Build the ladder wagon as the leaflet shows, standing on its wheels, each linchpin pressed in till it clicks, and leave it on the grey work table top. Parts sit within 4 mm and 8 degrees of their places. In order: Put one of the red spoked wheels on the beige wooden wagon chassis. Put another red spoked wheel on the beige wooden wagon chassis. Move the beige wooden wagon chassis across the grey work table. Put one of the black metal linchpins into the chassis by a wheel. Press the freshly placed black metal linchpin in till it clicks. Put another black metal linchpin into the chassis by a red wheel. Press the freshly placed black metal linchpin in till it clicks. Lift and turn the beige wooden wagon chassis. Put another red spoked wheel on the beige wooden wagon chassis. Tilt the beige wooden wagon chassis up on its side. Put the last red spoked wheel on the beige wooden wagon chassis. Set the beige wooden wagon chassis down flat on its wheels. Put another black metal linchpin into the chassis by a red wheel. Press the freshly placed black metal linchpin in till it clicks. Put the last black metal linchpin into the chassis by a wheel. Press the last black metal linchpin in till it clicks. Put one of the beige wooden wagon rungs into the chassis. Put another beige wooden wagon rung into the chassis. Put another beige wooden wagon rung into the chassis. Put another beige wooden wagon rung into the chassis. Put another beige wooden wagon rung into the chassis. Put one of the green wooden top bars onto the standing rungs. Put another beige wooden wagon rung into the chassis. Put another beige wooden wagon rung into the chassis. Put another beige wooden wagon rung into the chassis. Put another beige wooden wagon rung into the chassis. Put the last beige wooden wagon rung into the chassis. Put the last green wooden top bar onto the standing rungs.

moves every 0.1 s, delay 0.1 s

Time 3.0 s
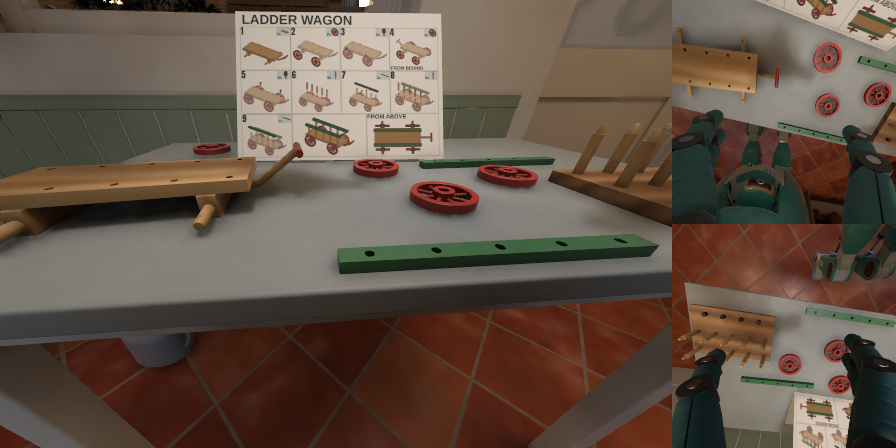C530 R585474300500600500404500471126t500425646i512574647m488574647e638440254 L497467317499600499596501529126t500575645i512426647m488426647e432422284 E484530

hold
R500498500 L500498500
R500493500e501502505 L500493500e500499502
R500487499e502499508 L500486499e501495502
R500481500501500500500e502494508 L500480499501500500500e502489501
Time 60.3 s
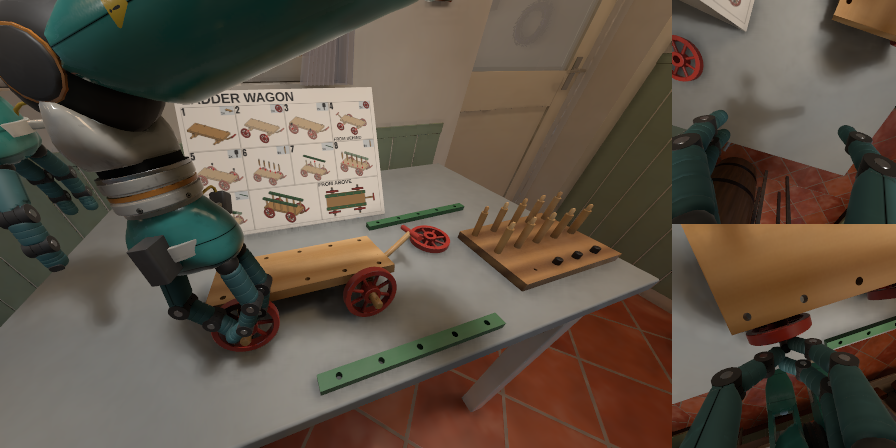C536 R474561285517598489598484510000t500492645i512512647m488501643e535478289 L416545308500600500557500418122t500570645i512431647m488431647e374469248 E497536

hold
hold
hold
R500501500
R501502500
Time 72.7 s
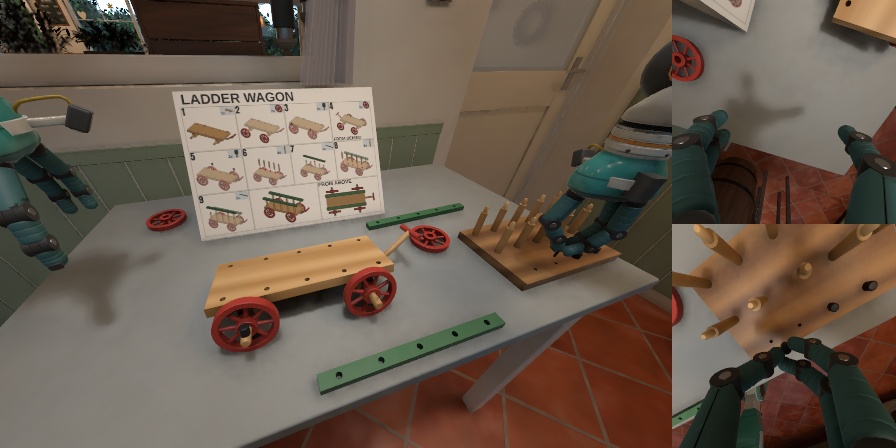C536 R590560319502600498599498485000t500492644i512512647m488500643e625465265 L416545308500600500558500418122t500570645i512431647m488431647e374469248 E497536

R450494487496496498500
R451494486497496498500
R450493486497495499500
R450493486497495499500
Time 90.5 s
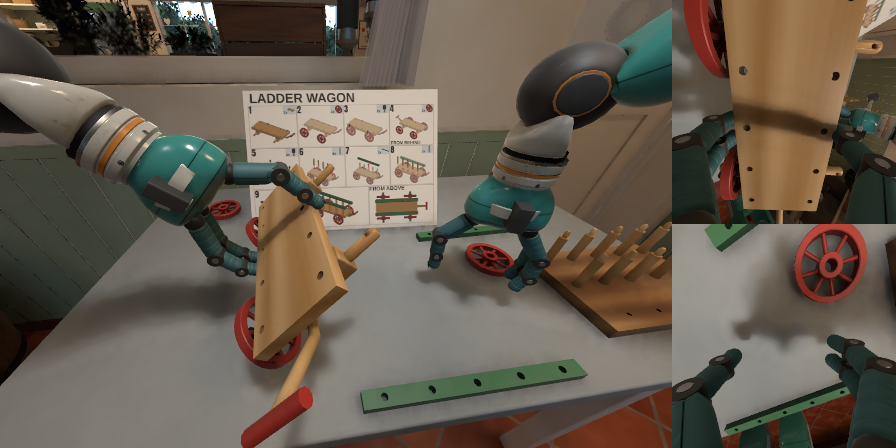C535 R554566311500600500596500473094t500444645i512555647m488555647e612472278 L485546305568571518568429519098t500559646i512444647m488444647e383495254 E497536

B501500509
B502500510
B502500511
L500499501 B502499512
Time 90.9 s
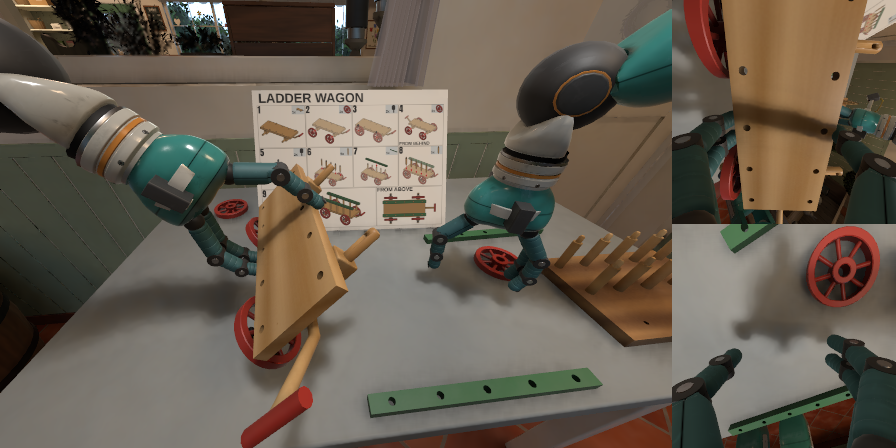C536 R554566311500600500596500473094t500444645i512555647m488555647e612472277 L485546305568571518568429519098t500559646i512444647m488444647e384495254 E497536

B502499514
B502499515
B502499515
B503500516
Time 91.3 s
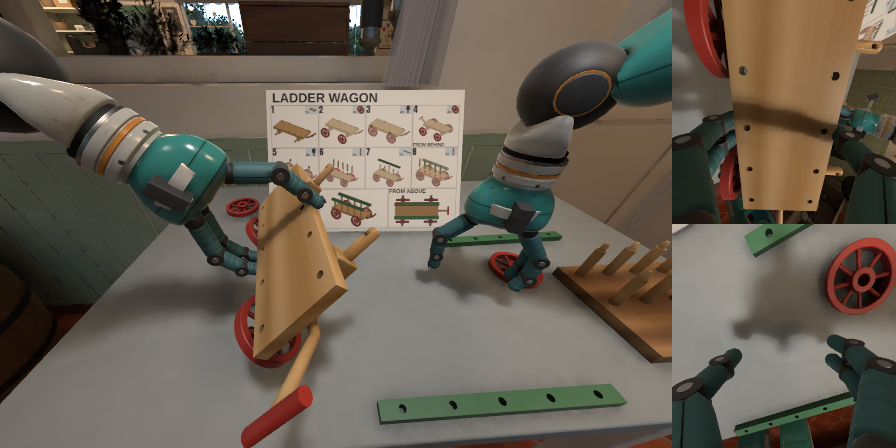C536 R554566311500600500596500473094t500444645i512555647m488555647e612472277 L485546305568571518568429519098t500559646i512444647m488444647e384495254 E497536

B503500517
B503499517
B503499517
B503499517
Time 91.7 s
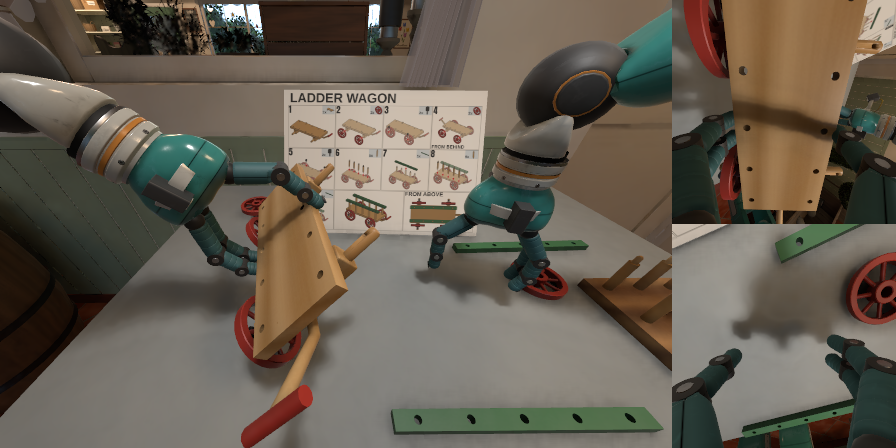C536 R554566311500600500596500473094t500444645i512555647m488555647e612472277 L485546305568571518568429519098t500559646i512444647m488444647e384495254 E497536

B502499517
B502500517
B503500516
B503499515
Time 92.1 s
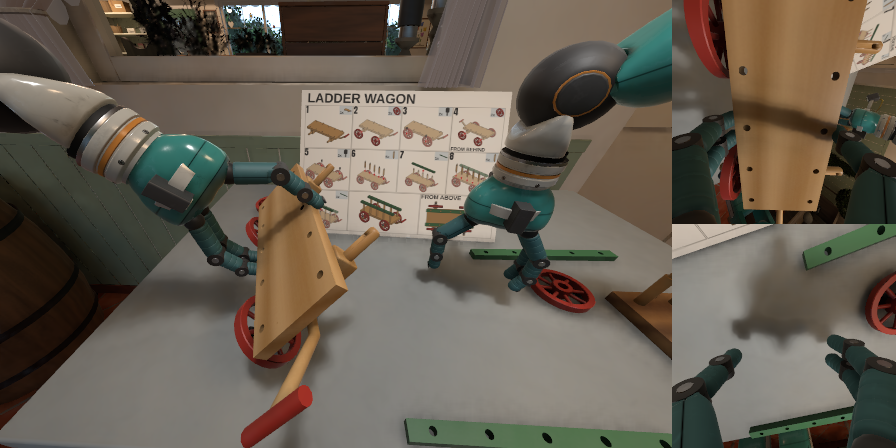C536 R554566311500600500596500473094t500444645i512555647m488555647e612472277 L485546305568571518568430519098t500559646i512444647m488444647e384495254 E497536

B502499515
B502499514
B502500513
B502500512
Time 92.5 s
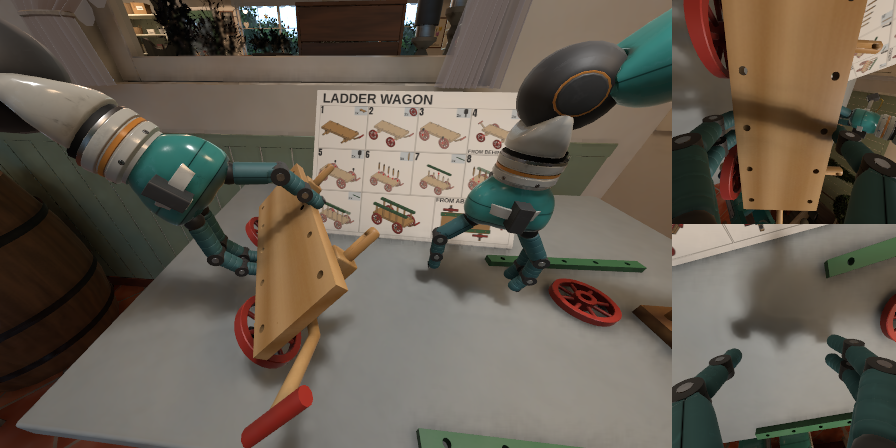C536 R554566311500600500596500473094t500444645i512555647m488555647e611472278 L485546305568571518568430519098t500559646i512444647m488444647e383495254 E497536

B502499511
B502499509
B501500508
B501500506
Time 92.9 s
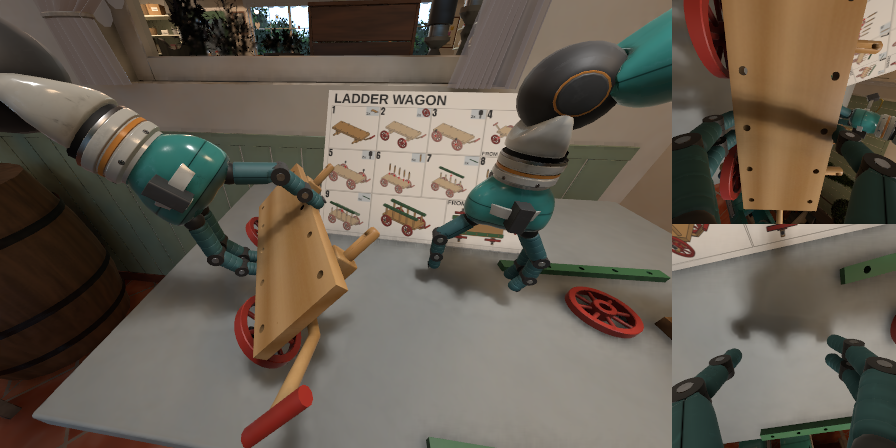C536 R554566311500600500596500473094t500444645i512555647m488555647e612472277 L485546305568571518568430519098t500559646i512444647m488444647e383495254 E497536

B500500504
B500500503
hold
hold
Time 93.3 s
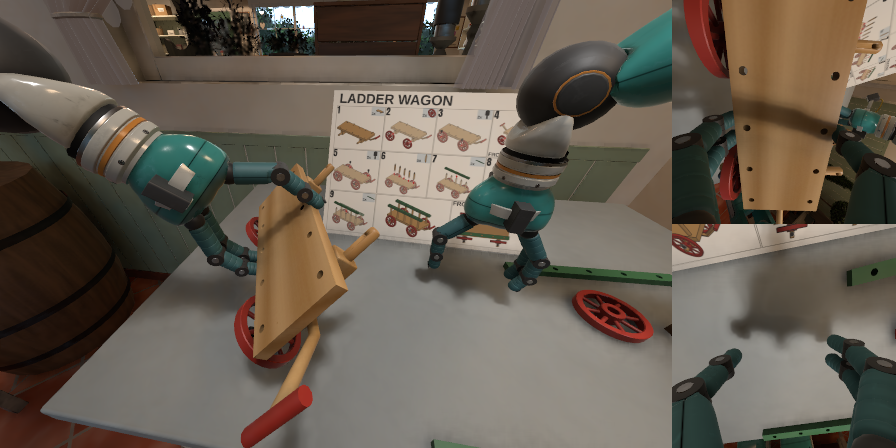C536 R554566311500600500596500473094t500444645i512555647m488555647e612472278 L485546305568571518568430519098t500559646i512444647m488444647e383495254 E497536

hold
B501500501
B501500502
B500500503
B500500504
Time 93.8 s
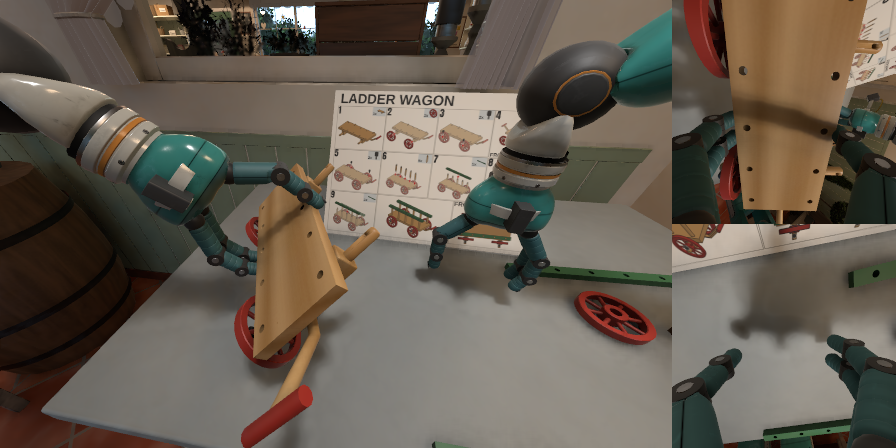C536 R554566311500600500596500473094t500444645i512555647m488555647e612472278 L485546305568571518568430519098t500559646i512444647m488444647e383495254 E497536

B501500504
B501500504
B501499504
B501499505
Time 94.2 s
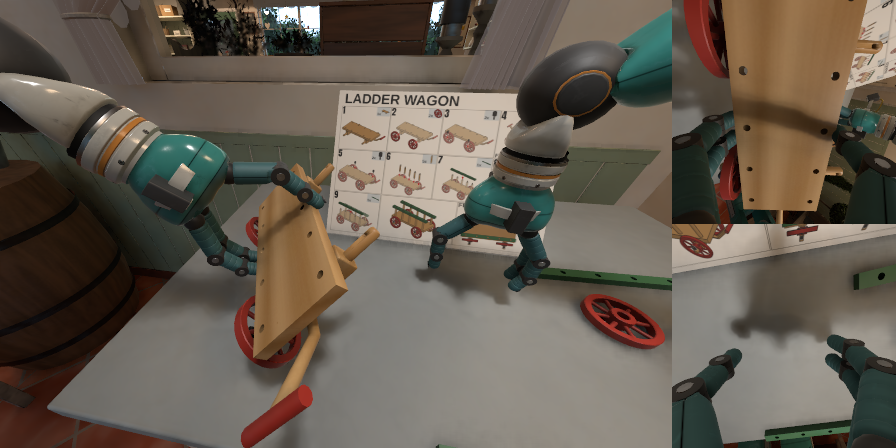C536 R554566311500600500596500473094t500444645i512555647m488555647e612472277 L485546305568571518568430519098t500559646i512444647m488444647e383495254 E497536

B501500506
B500500506
B501500507
B501500507
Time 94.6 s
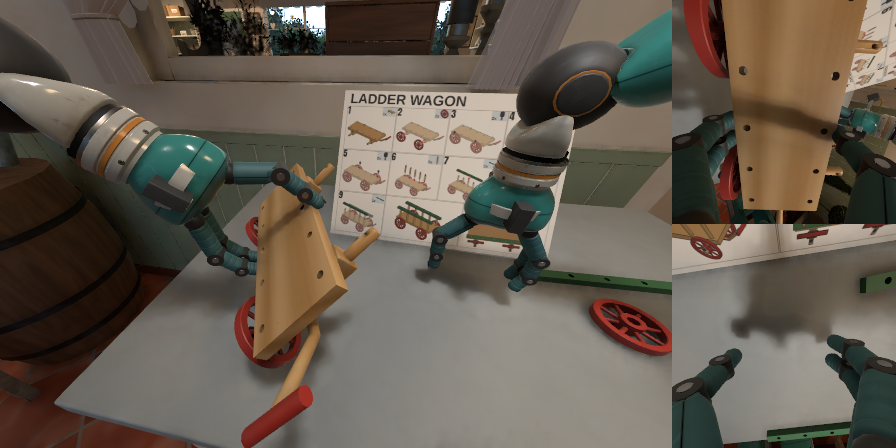C536 R554566311500600500596500473094t500444645i512555647m488555647e612472277 L485546305568571518568429519098t500559646i512444647m488444647e384495254 E497536

B501500507
B501499507
B501499508
B501500509
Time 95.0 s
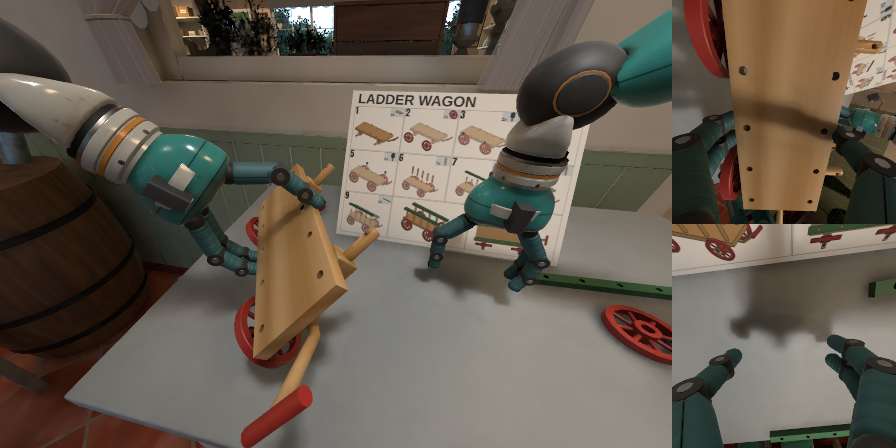C536 R554566311500600500596500473094t500444645i512555647m488555647e612472277 L485546305568571518568429519098t500559646i512444647m488444647e384495254 E497536

B502500509
B502500508
B501500508
B501499509
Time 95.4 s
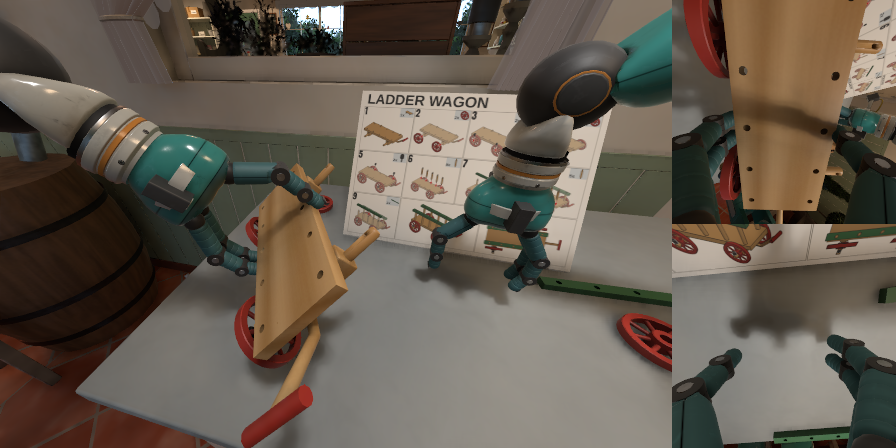C536 R554566311500600500596500473094t500444645i512555647m488555647e612472277 L485546305568571518568429519098t500559646i512444647m488444647e384495254 E497536

B501499509
B502500509
B502500508
B501500508
